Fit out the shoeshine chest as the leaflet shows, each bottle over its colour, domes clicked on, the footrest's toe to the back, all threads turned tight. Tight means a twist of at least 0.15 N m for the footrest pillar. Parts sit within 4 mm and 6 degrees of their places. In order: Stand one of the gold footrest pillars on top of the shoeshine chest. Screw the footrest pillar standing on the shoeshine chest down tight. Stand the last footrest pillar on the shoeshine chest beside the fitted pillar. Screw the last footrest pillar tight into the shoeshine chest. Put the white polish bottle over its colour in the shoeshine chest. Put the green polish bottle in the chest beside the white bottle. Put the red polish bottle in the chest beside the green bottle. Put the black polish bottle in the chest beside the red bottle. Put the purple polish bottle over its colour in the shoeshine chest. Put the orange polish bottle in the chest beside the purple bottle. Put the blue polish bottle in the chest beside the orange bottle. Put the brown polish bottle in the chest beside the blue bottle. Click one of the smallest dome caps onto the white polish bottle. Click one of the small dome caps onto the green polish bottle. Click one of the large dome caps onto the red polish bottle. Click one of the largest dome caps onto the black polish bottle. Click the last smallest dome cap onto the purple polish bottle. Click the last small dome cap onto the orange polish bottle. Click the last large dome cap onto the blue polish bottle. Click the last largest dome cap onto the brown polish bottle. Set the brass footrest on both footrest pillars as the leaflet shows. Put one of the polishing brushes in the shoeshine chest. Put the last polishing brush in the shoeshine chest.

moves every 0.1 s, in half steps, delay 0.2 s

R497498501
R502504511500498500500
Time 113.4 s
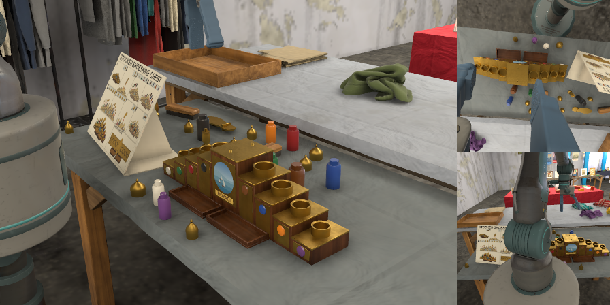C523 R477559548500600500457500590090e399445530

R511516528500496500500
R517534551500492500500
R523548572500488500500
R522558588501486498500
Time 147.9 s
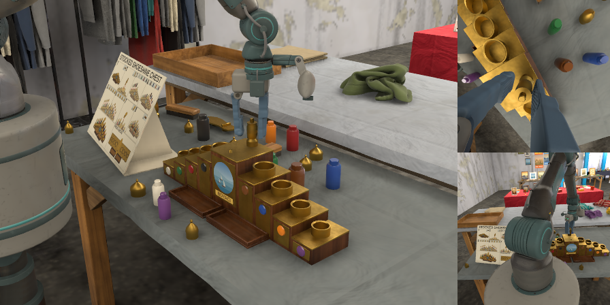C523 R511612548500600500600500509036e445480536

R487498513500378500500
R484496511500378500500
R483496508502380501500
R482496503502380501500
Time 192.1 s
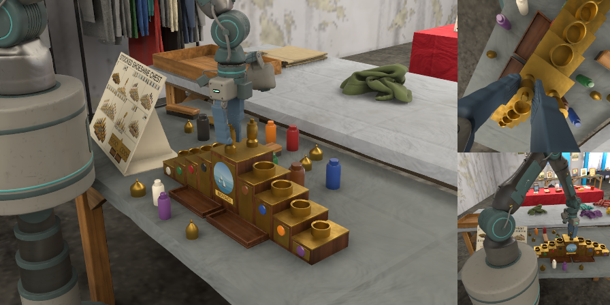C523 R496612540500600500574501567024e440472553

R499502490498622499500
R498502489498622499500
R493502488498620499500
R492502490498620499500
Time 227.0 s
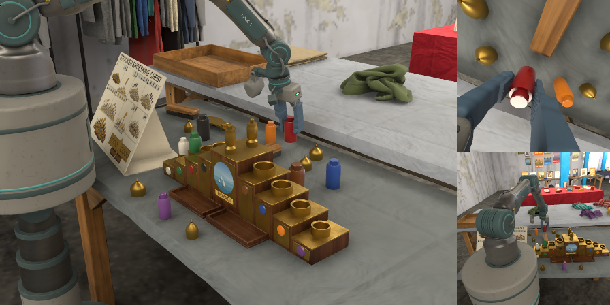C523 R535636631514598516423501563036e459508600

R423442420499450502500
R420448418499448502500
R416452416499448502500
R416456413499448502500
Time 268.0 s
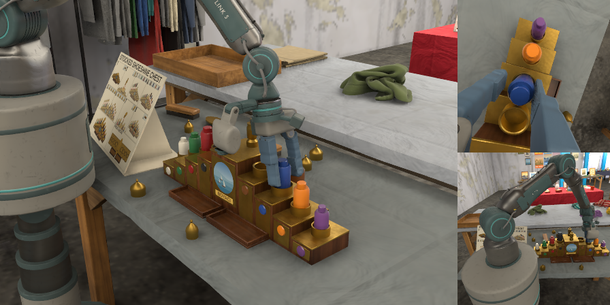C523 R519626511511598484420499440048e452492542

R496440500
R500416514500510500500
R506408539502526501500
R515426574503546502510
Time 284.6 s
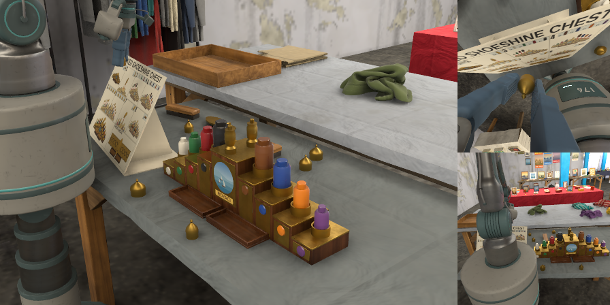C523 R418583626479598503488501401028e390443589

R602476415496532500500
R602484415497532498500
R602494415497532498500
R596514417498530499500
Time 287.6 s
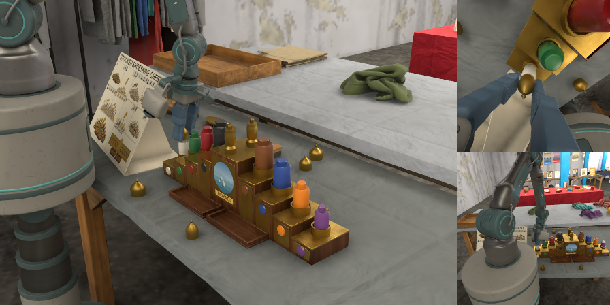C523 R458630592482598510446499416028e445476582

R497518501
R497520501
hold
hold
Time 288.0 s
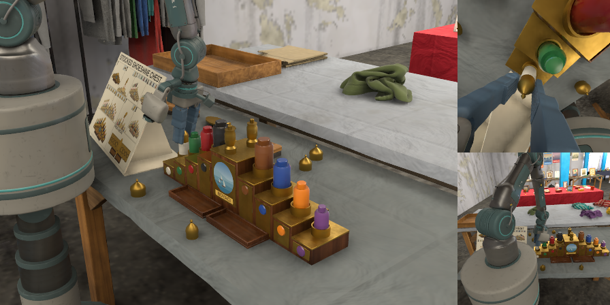C523 R458631592483598511446501416028e445477582

hold
R497514501
R497518501
R497520501
hold
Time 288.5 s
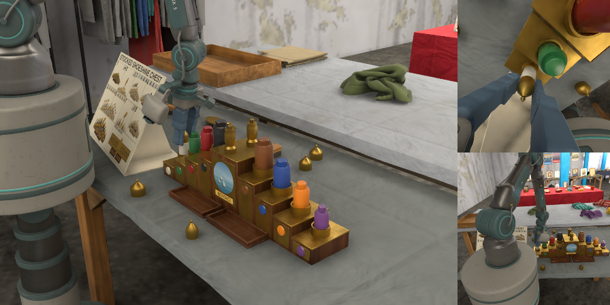C523 R458632592483598511446500416027e446477582

hold
R496508502
R496500502499500502512
R496498500
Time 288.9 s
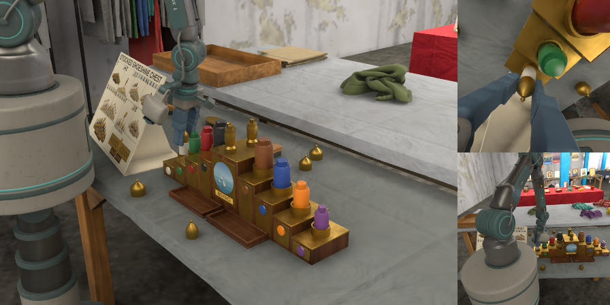C523 R458632592483598511446500416027e446477582

hold
hold
R497498501
hold
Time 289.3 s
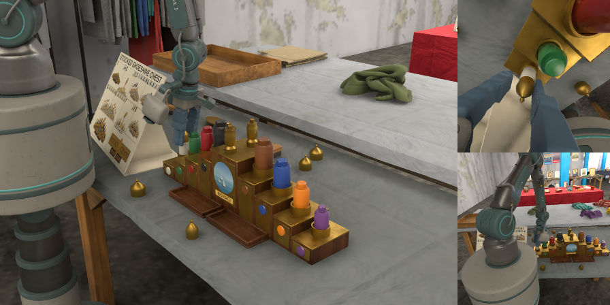C523 R458632592482598511446499416039e446477582

hold
R496494500
R495486497
R495458497
R500426500
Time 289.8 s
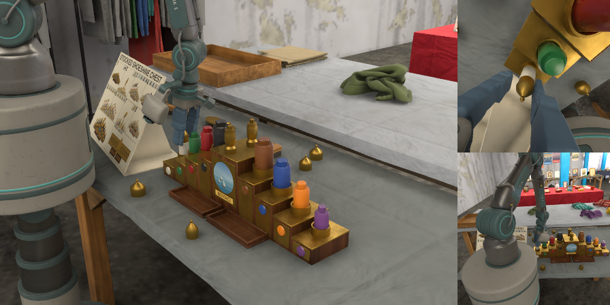C523 R457631592482598511446499416039e445476581

R511400509
R525394523
R551414550499498502500
R572442572499496502500
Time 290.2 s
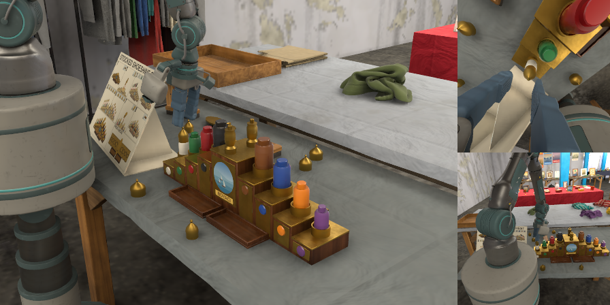C523 R460613593483598511446500416039e433463581

R578472593500496500500
R571492605500496500511
R554510613503494499500
R540522619503494499500
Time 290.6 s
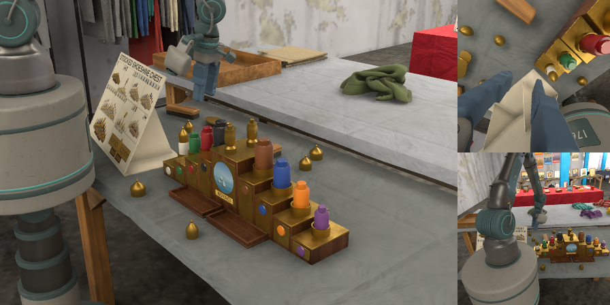C523 R476605611482598509448498414039e434466590

R521532620503494499500
R502538623
R481544619503496499500
R464548612504494498500
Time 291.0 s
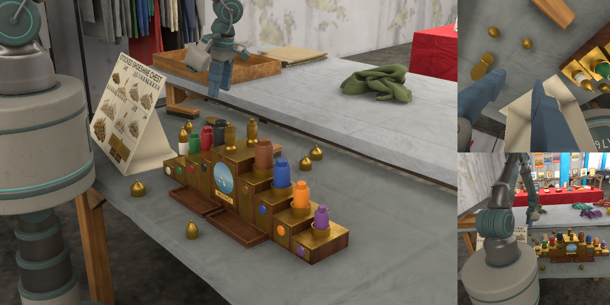C523 R482612636481598509452498412050e438476604

R446552606504494498500
R435554598503496499500
R424558589503496499500
R420560580503496499500
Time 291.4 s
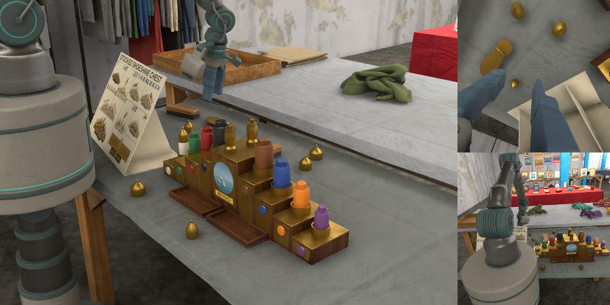C523 R472622658481598509455499411050e437485619

R425558561
R438554546503498499500
R457548527
R474540514
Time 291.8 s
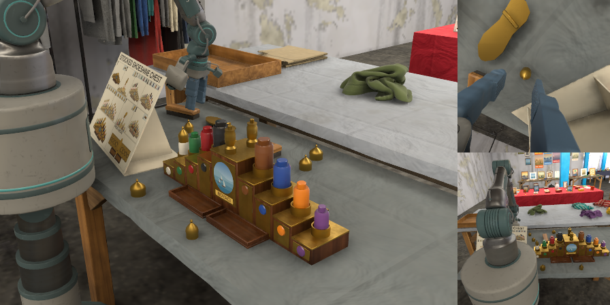C523 R458635672481598509457500410050e432492631

R488522504
hold
R499498497500500500500
hold
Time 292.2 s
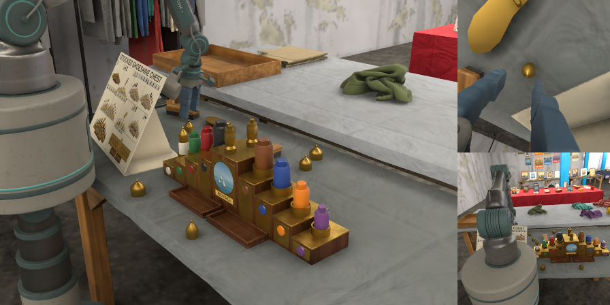C523 R455640674481598509458500409050e432496635

hold
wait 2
R499496494
hold
hold
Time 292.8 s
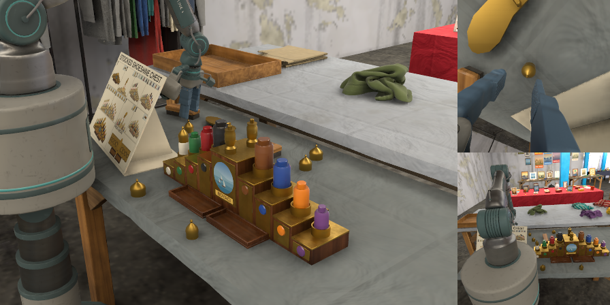C523 R455640674481598509458500409050e432496635

hold
R500520496
R500544493501498498500
R499556494
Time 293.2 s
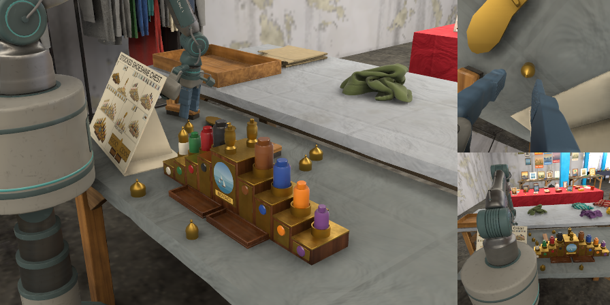C523 R455642674481598509458500409050e432497635

R500550500
R501532503
R501516503
hold
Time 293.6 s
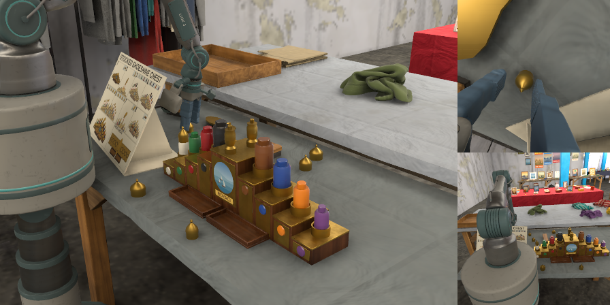C523 R455652674481598509458500409050e435505637

hold
hold
R499498497500500500460
R499498497500500500460
R499498497500500500460
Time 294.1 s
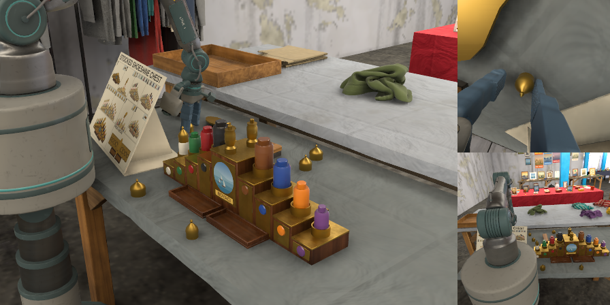C523 R455653674482598509458501409050e435506638

R499496497500500500464
hold
hold
hold
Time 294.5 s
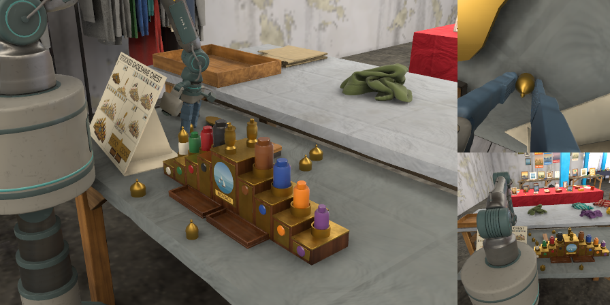C523 R455653674481598509458500409031e435506638

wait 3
R500472500
R500444500
R499412497
R498392496
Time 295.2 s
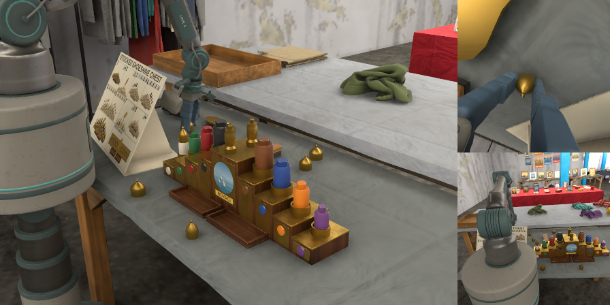C523 R455648675482598509459501409031e434502636

R499374497500500500500
R500370496
R510376485
R523390465499502502500
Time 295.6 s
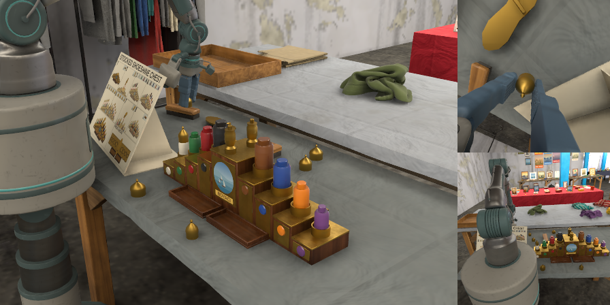C523 R455624674482598509458501409031e427483629

R540424430499504502500
R553458399499504502500
R556478379499506502500
R549484372499506502500
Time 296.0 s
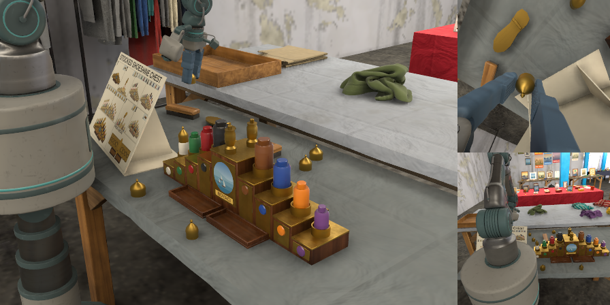C523 R462607661482598510456501410031e426472617

R538488370497506501500
R529492369497506501500
R523494368
R515496365497504501500
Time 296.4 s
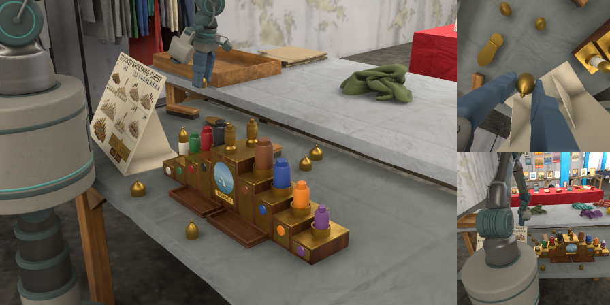C523 R471605635481598511452500412031e430467602

R506500364497506501500
R498504366497506501500
R490512368497506501500
R483518370497506501500
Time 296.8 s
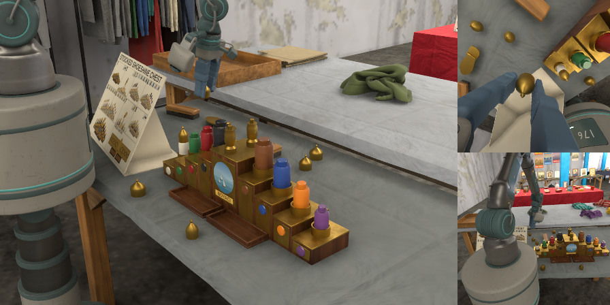C523 R473605607481598511449500414031e432464587

R478528386
R476534408497502501500
R480538442
R487538468
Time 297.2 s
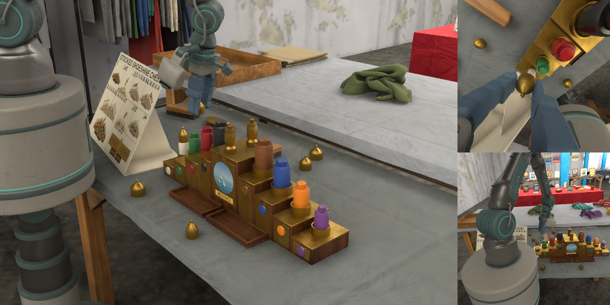C523 R468611583481597512446500416031e435465574

R491524487
R495508497498502499500
hold
hold
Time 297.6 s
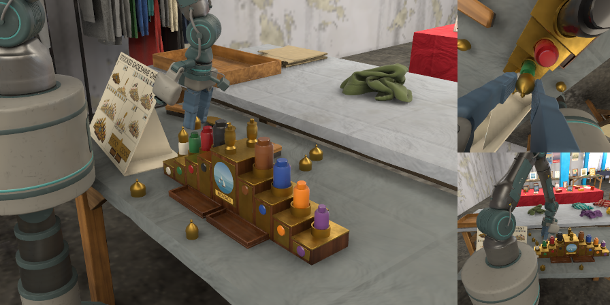C523 R467616579481598511446499416031e438468571

hold
hold
R498498503
hold
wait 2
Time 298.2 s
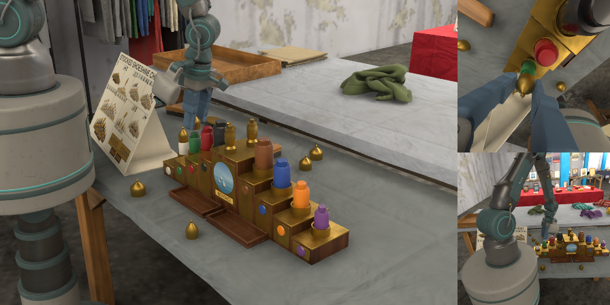C523 R467616579481598511446498416031e438468572

R496504502501500498500
R495512504
R495520504
R498522503
R499522502
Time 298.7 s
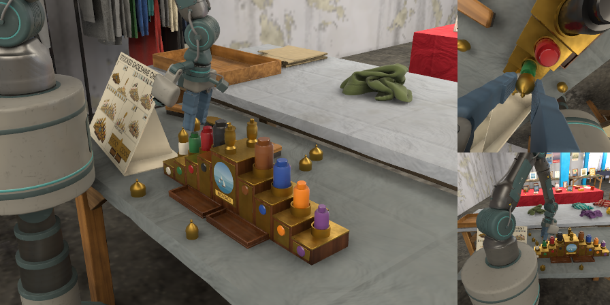C523 R467618580481598511445499416031e440469572

R497522501
R497518501
R497518501
hold
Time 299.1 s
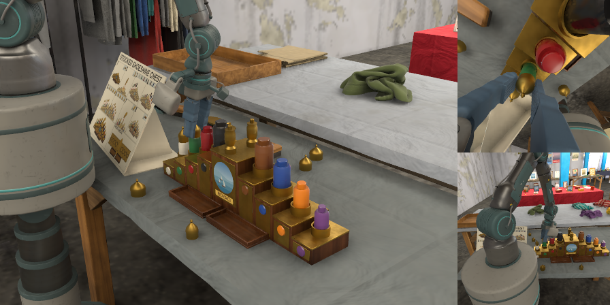C523 R467622580482598511446500416031e442472572

R497518501
hold
hold
R497508501
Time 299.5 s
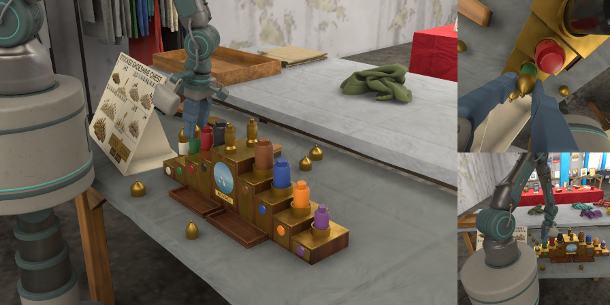C523 R467622580482598512446500416031e443472572

R497500501497500501512
R497498501
hold
hold
R494498501
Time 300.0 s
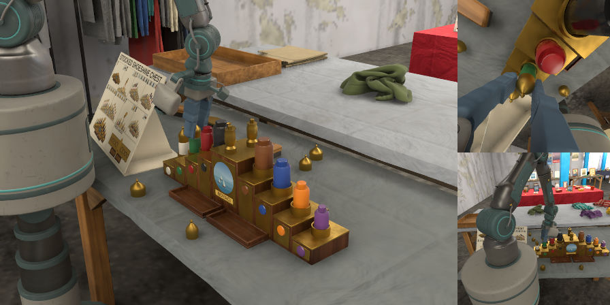C523 R467622580482598511446499416036e442472572

hold
hold
R497494498
R495484497
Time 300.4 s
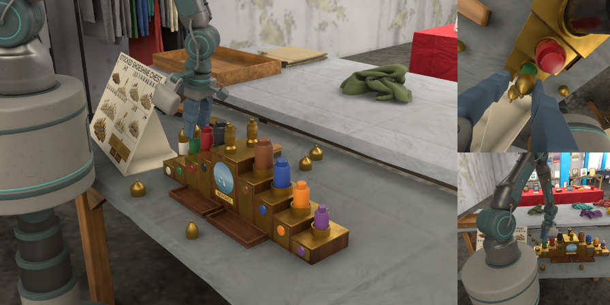C523 R467622580482598511446499416043e442472572

R495458497
R500432504
R513422532
R528430563500502500511
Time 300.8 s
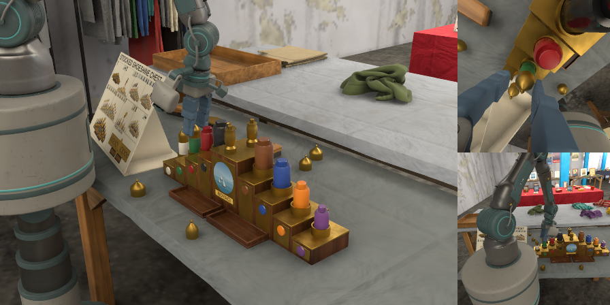C523 R466617579482598511446499416043e437466572

R543460592
R551494606
R552520612
R549534609503502499500
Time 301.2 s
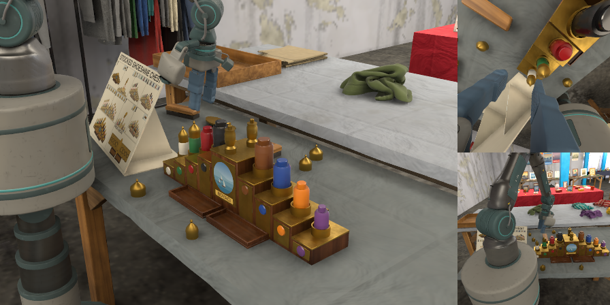C523 R474606593482598510445499417054e434465581

R546548603
R545560597504502498500
R539576587
R534586574502502497500
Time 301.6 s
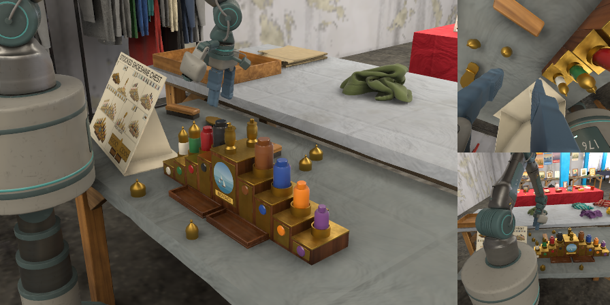C523 R485614615482598511444499417054e443477594

R521588552
R513582532501502498500
R505566515
R501548506
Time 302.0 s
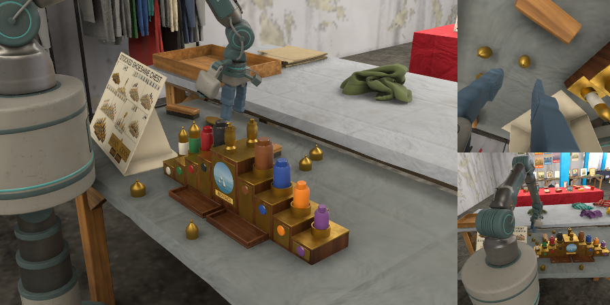C523 R491631629482598511444499417054e451493602

R499524502
R498508499
hold
hold
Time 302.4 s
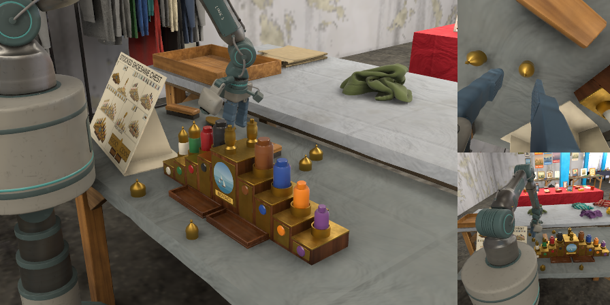C523 R492640630483598512443500418054e453498604

hold
hold
R498522499501500498500
R498546499
R498558499
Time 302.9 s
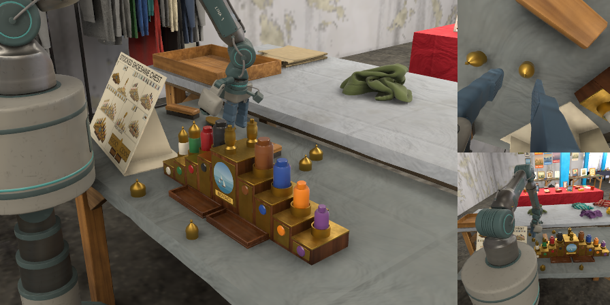C523 R492640630483598512443500418054e454499604

R501550503501502498500
R501534503
R501516503
R499504502
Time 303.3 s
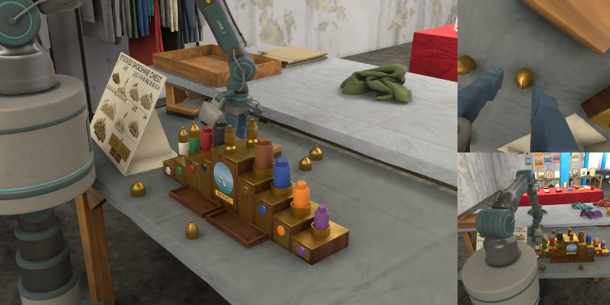C523 R492652630483598512442501418054e457508605

hold
hold
R500498500500500500460
R500498500500500500460
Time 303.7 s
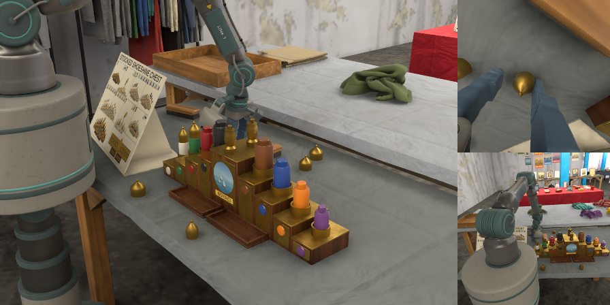C523 R492653631484598513442501418054e457509605

R498498499500500500460
R498496499500500500464
hold
hold
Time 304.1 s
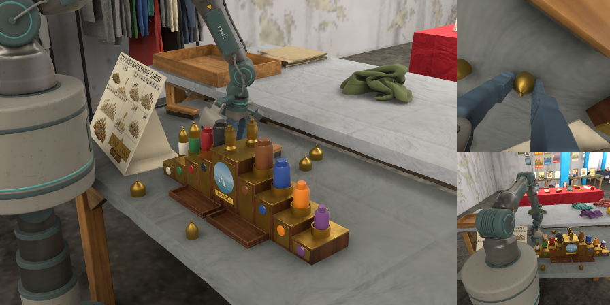C523 R493654631484598512442501418035e457509605

hold
R497474498
R495446492
R491420473
R486408451500502500500
